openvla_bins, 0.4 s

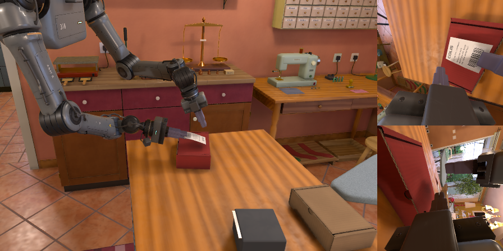R -19 37 1153, 98 19 6, 19 -89 -41, 0. L 60 -9 1190, 39 84 38, -92 34 18, 0. Base. Camera 624, 2 -91 -42

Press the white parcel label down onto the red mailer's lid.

128 123 152 129 128 129 0 128 128 128 128 128 128 0 128 128 128
